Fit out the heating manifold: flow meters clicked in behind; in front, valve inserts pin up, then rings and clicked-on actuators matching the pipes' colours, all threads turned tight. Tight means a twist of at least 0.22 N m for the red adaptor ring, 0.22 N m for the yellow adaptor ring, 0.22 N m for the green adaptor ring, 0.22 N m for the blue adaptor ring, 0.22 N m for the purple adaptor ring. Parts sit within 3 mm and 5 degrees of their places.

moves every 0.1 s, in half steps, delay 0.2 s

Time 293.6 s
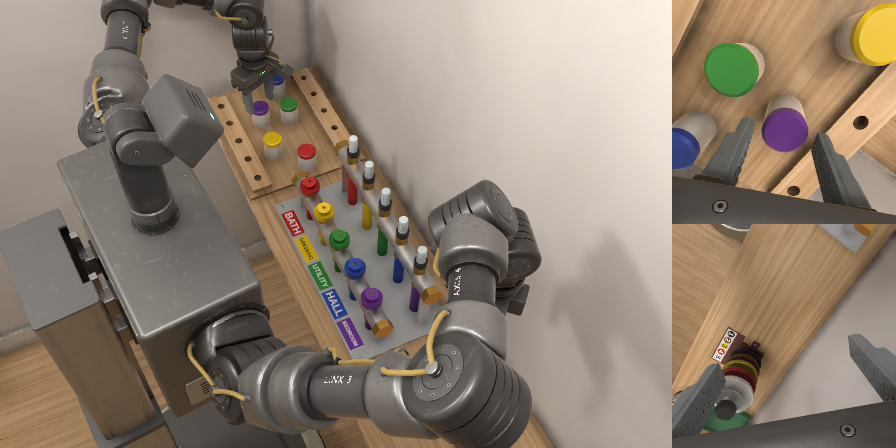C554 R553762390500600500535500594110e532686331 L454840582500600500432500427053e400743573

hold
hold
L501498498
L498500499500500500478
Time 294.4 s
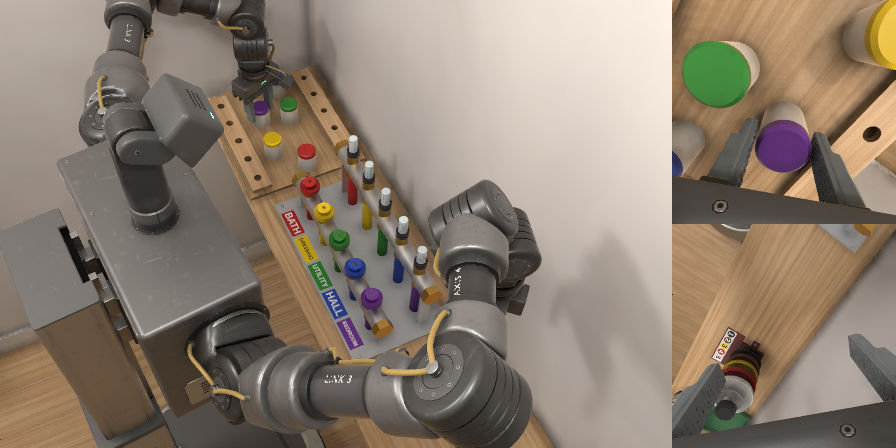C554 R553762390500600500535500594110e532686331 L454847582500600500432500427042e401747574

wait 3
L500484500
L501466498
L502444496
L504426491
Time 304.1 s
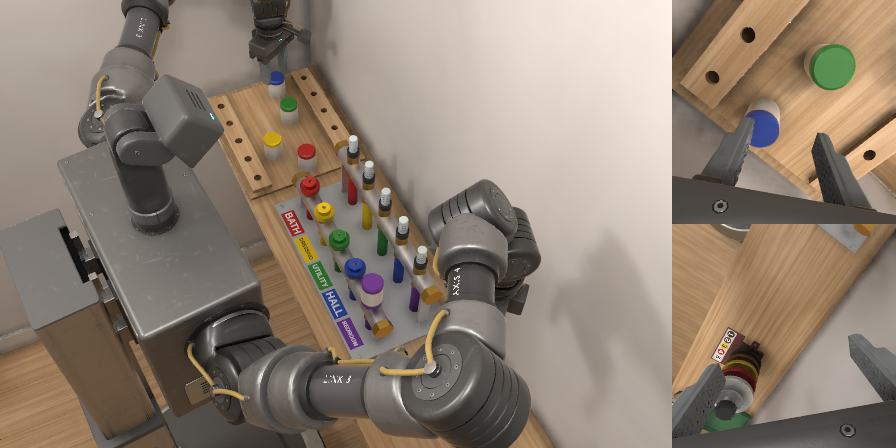C554 R553762391500600500535500594110e532686331 L463833603500600499443499418053e415740573

L503504503502500501500
hold
hold
hold
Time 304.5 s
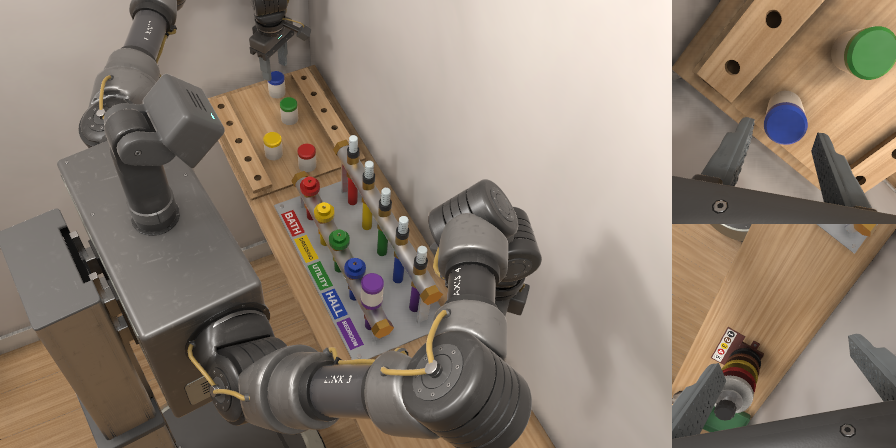C554 R553762390500600500535500594110e532686331 L463836608500600500443500418053e418742573

hold
L502500501
L503500499
hold
hold
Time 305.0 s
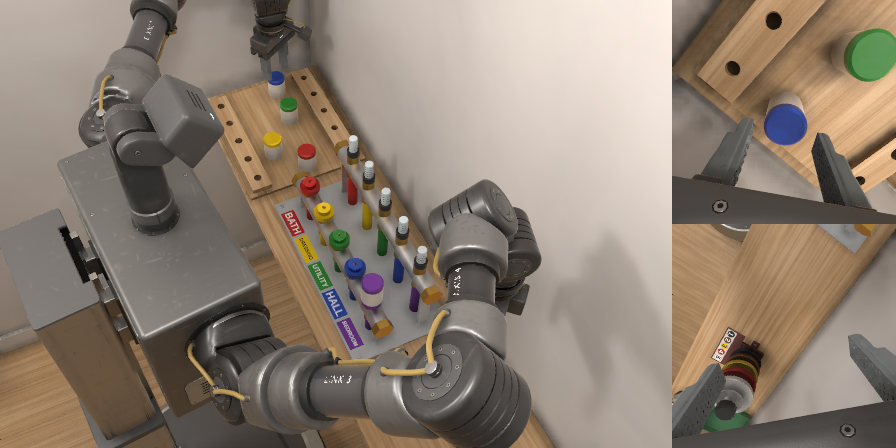C554 R553762390500600500535500594110e532686331 L463836608500600500443500418053e419742573

hold
L496518498
L495538498
L495550498500498500500
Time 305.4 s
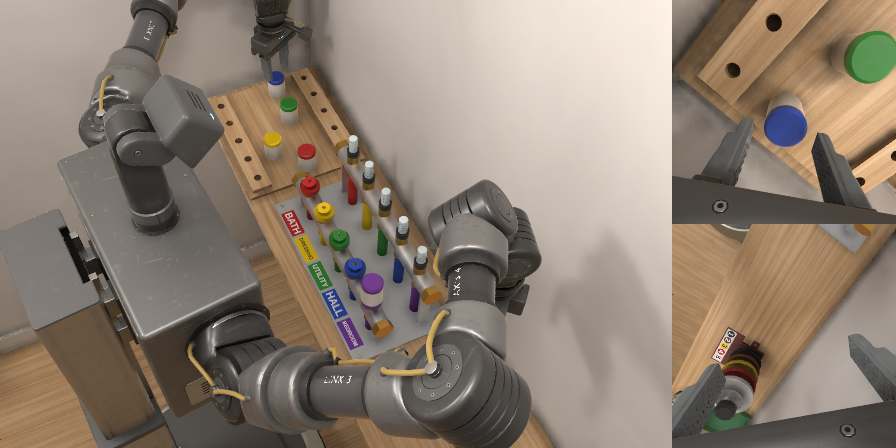C554 R553762390500600500535500594110e532686331 L464836607500600500443500418053e419742573

L500546500
L500528500
hold
hold
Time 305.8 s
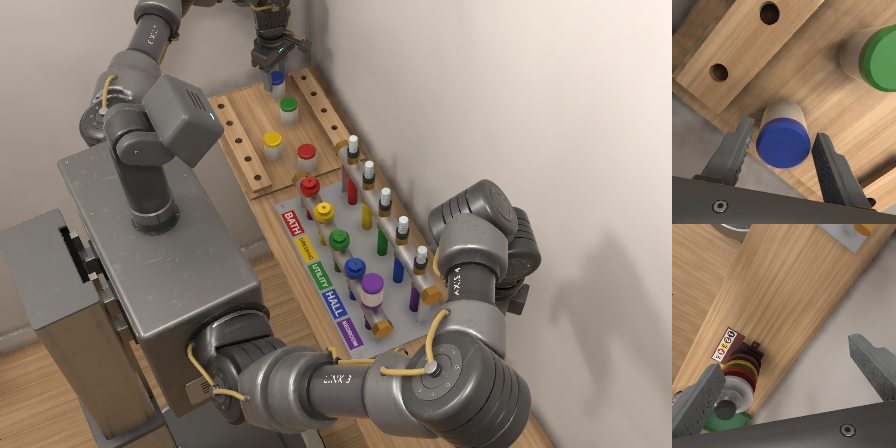C554 R553762391500600500535500594110e532686331 L463846607500600500443500418053e420747573

L500500500501500498478
L500500500
L500500500
hold
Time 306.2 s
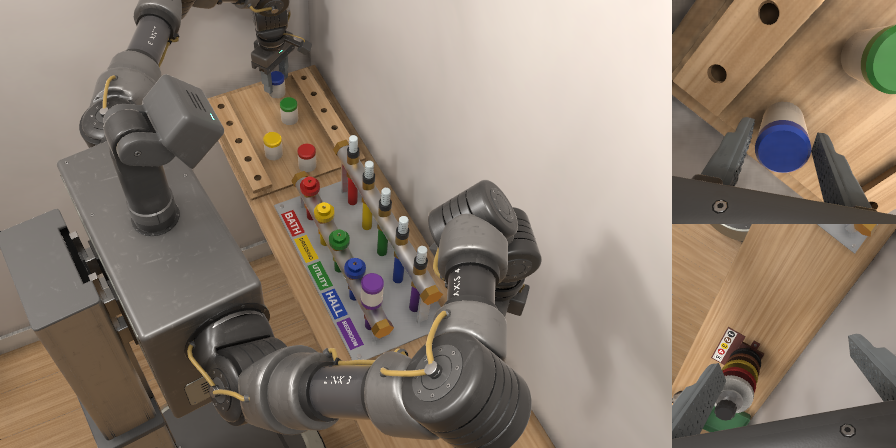C554 R553762390500600500535500594110e532686331 L463846607500600500443500418050e420748573

hold
hold
L500484500
L501466498e491488500
L502444496e484480502
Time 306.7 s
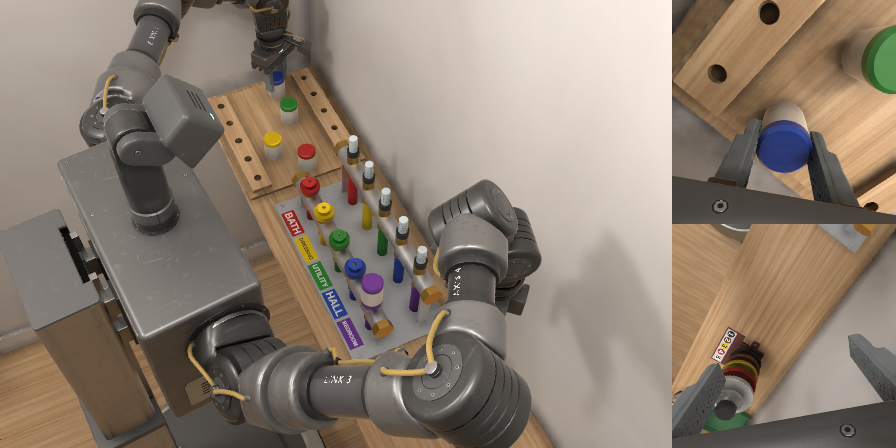C554 R553762390500600500535500594110e532686331 L463846607500600500443500418041e419748573

L503428488
L511416461
L518412434499500502500
L528428407
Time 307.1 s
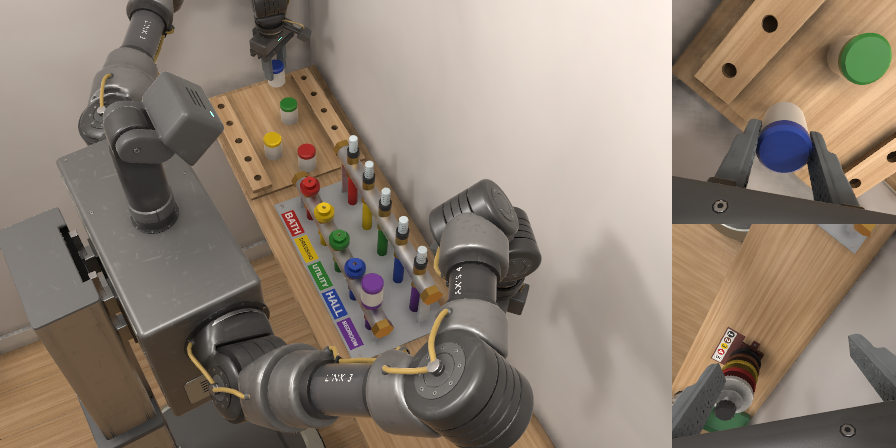C554 R553762391500600500535500594110e532686331 L463834605501600500443501418041e416743573

L534450390e498466495
L537468377e507470494
L539480373e526466492
L537484372e540468489
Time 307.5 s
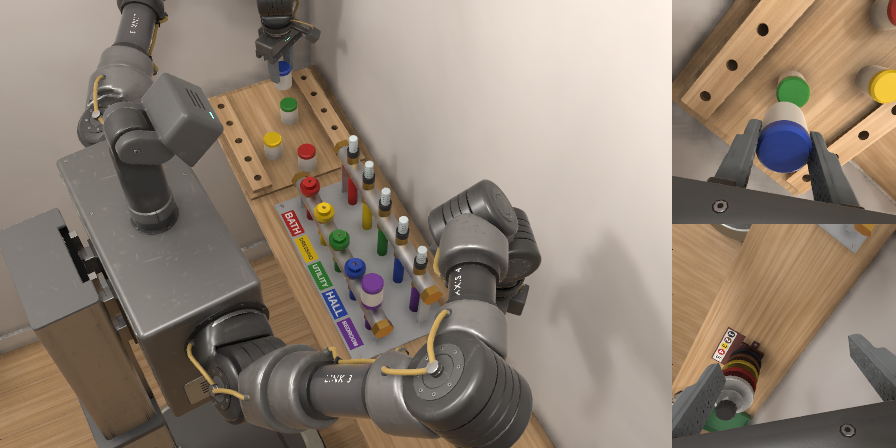C554 R553762390500600500535500594110e532686331 L470820585500600501443501418041e412736573

L536486374e547470488
L537486372498498499500
L537486372
L538486370
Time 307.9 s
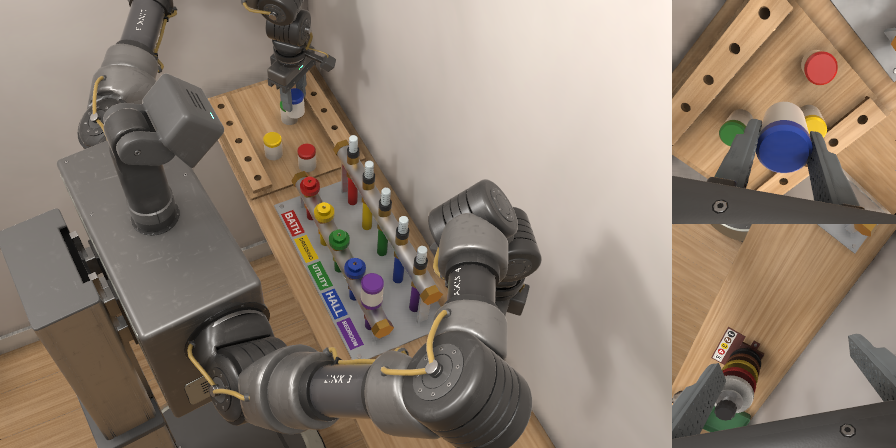C554 R553762390500600500535500594110e532686331 L477817559500600501443501418041e419729570

L540486371e593466463
L539486373e600454448
L537486372497498501500e597460445
L535486371e598470436
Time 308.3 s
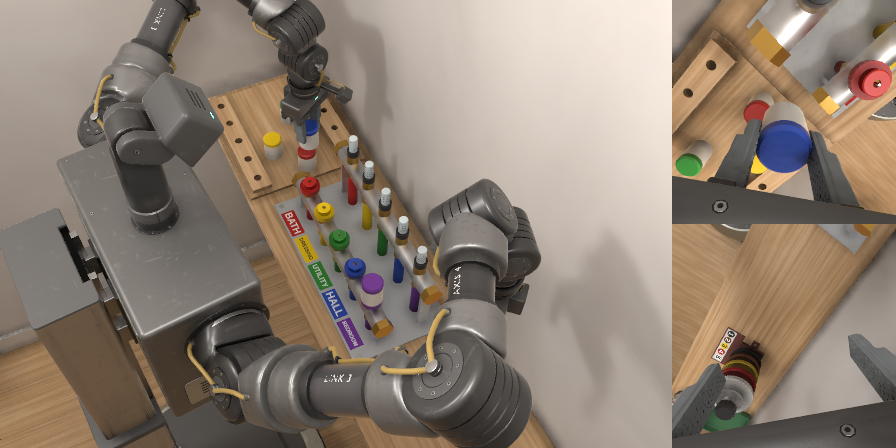C554 R553762391500600500535500594110e532686331 L486814533500600501444501417041e436724565

L535486371
L536486374
L536486374
L538484375
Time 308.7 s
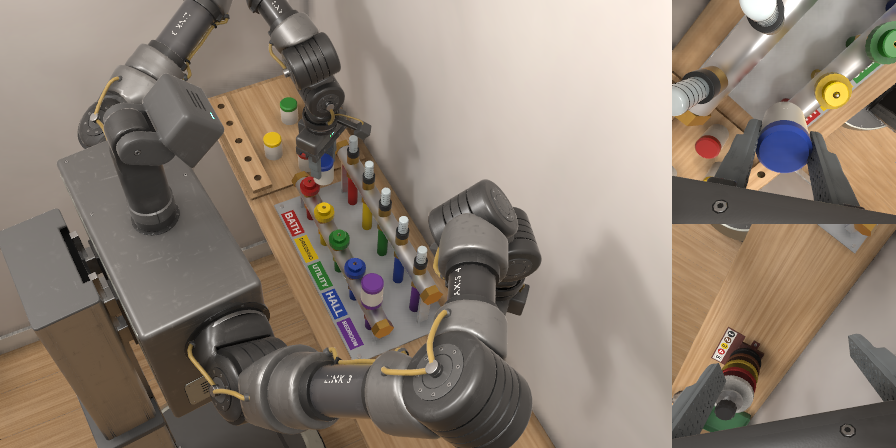C554 R553762390500600500535500594110e532686331 L493811510500600500445500417041e457716552

L538484375500498500500
L536486374e573484395
L534492379e563488392
L529508401
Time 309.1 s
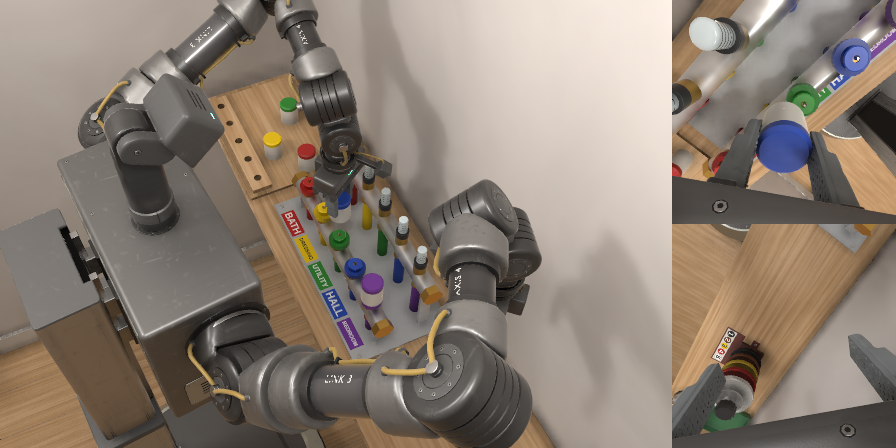C554 R553762390500600500535500594110e532686331 L501808483500600500445500416041e476714533

L521524424
L512534459
L505536485
L502522501
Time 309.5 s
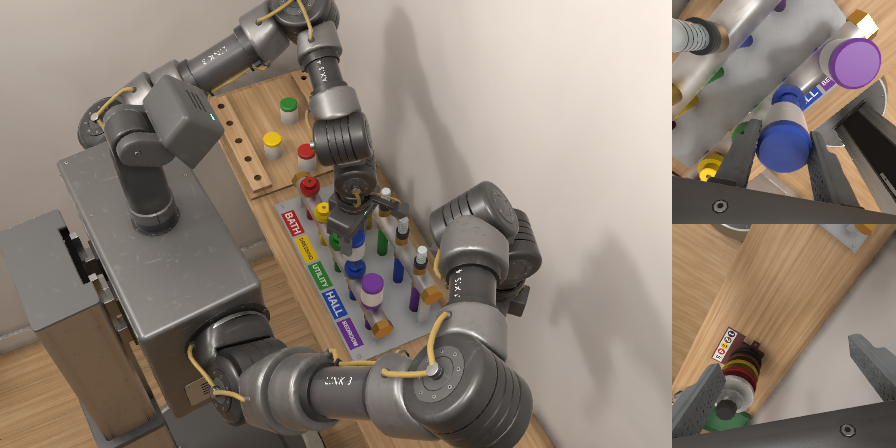C554 R553762390500600500535500594110e532686331 L507809462500600501446501416041e487714514

L499508502
hold
hold
hold
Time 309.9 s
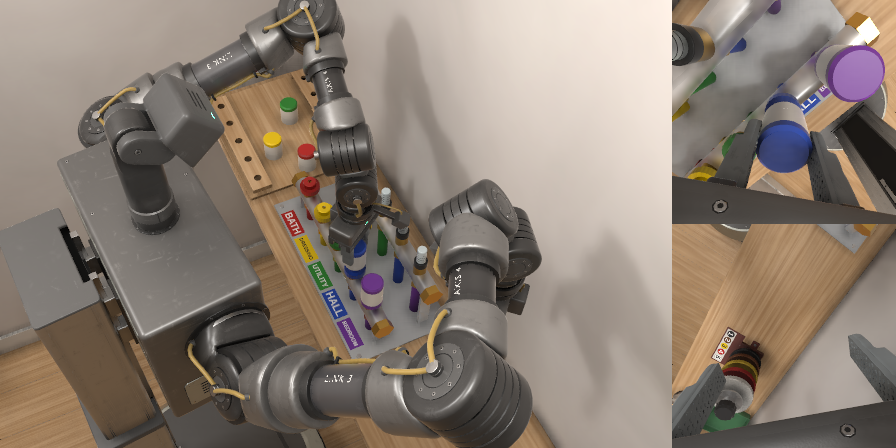C554 R553762391500600500535500594110e532686331 L508814460500600500446500416041e490718512

L499500502
hold
hold
hold
L499502502
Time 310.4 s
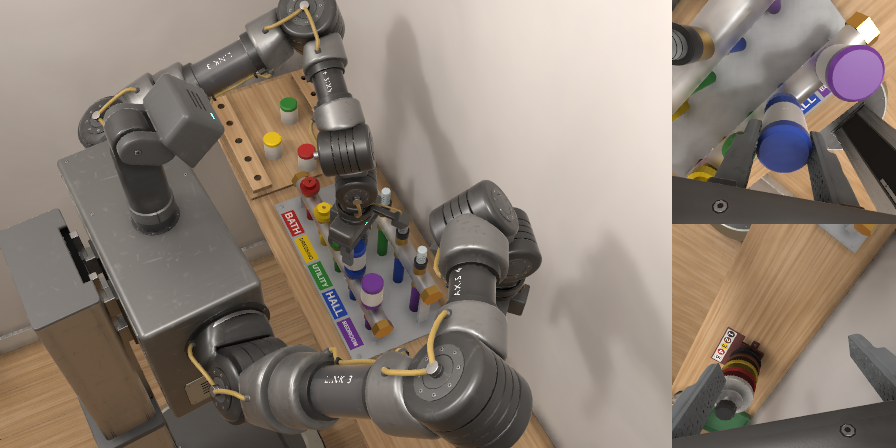C554 R553762390500600500535500594110e532686331 L508814460500600500446500416041e490718512

L500506504
L500510504
L499512502
L500514500
L501516498
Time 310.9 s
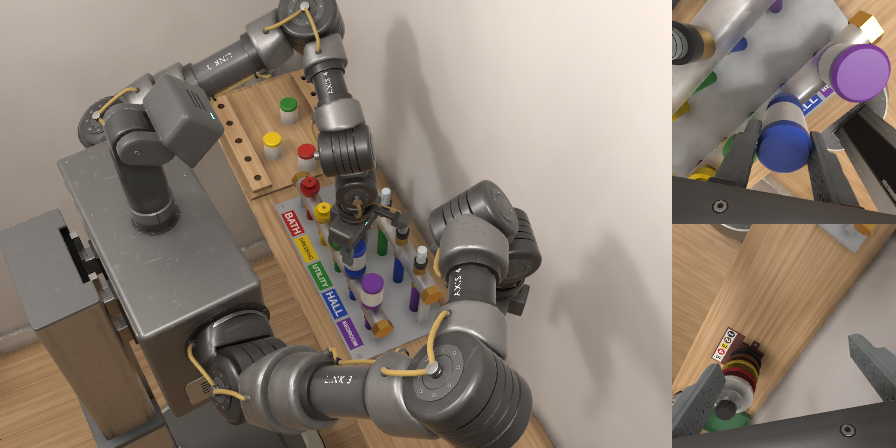C554 R553762390500600500535500594110e532686331 L508816461500600500446500416041e490719513

L500516500
L500516500500500500500
L499514502
L499518502
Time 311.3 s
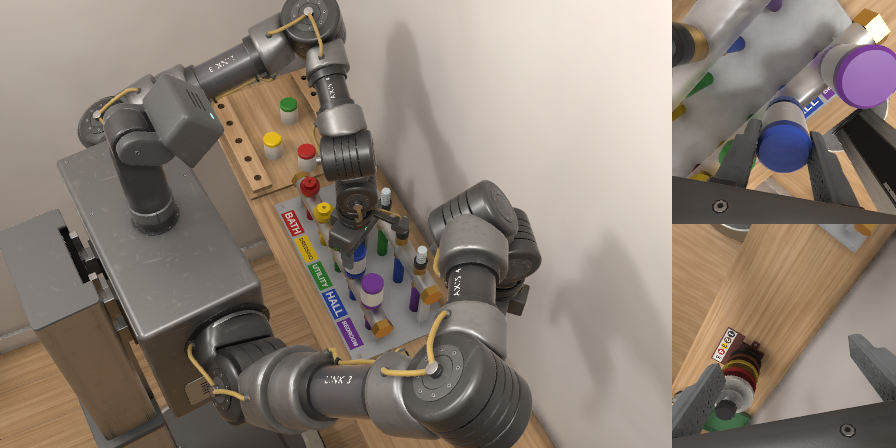C554 R553762390500600500535500594110e532686331 L508819460500600500446500416041e491722512

L499522502
L499526502
L499528502
hold
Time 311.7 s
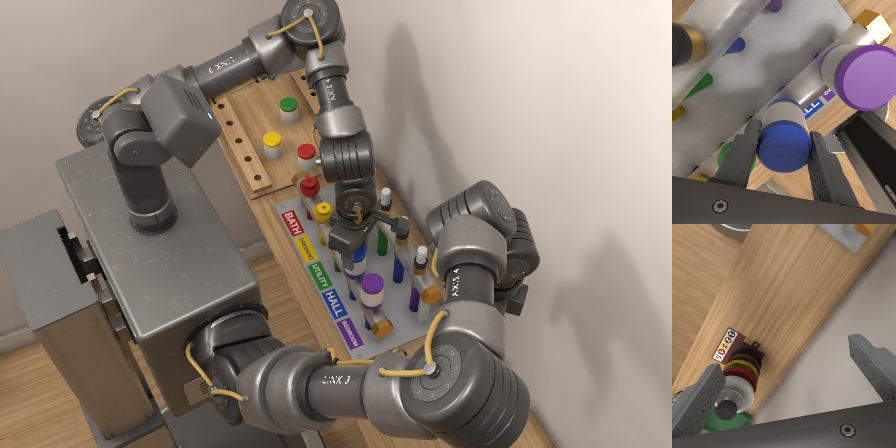C554 R553762390500600500535500594110e532686331 L508819460501600500446501416041e491722513

hold
L499516502
L499508502
L499500502
L499496502
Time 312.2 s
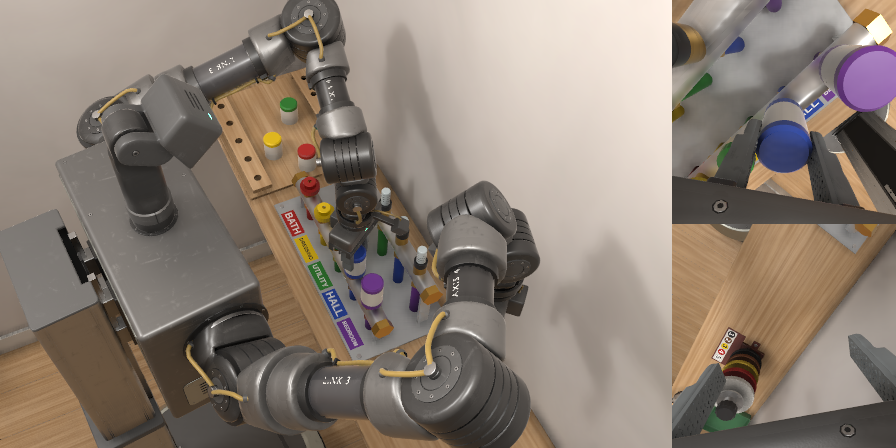C554 R553762390500600500535500594110e532686331 L508820460500600500446500416041e491723512

hold
hold
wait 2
L500500500
hold
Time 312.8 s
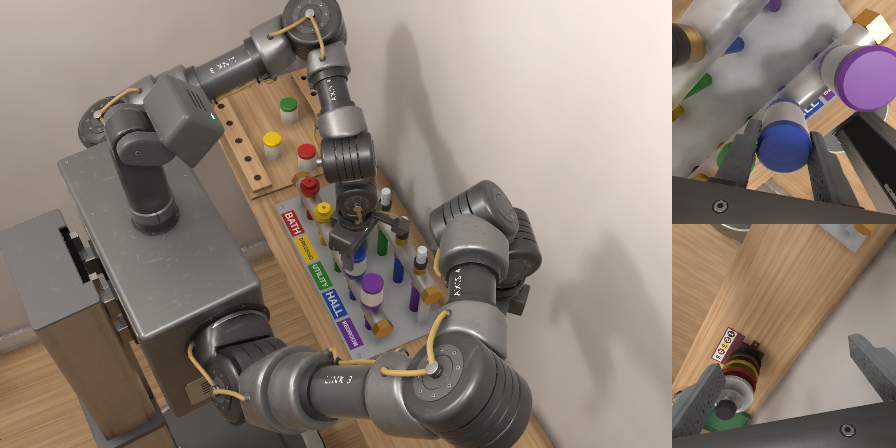C554 R553762390500600500535500594110e532686331 L508820460500600500446500416041e491723512

hold
hold
L500500500500500500513
hold
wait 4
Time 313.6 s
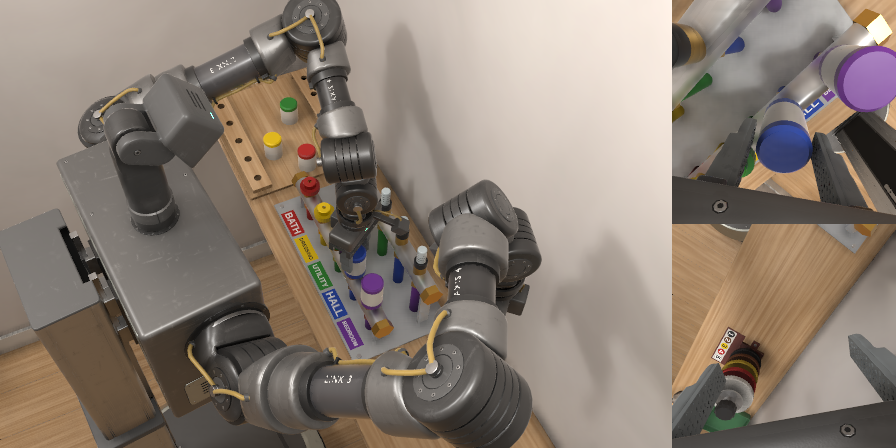C554 R553762390500600500535500594110e532686331 L508820460500600500446500416054e491723512

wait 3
L497482501
L497464503
L498454505
L492456512
L480474535
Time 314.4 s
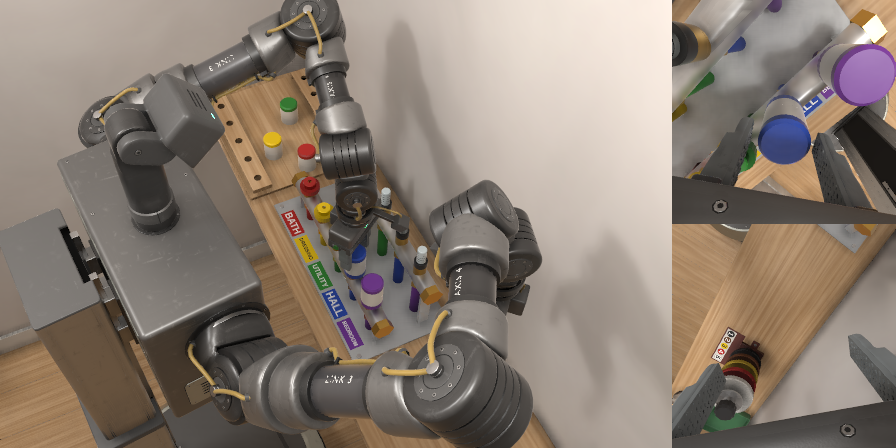C554 R553762390500600500535500594110e532686331 L508816460500600500446500416054e490720513

L463494563499500502500
L449512589
L441520607e443512599
L442524616e430514603
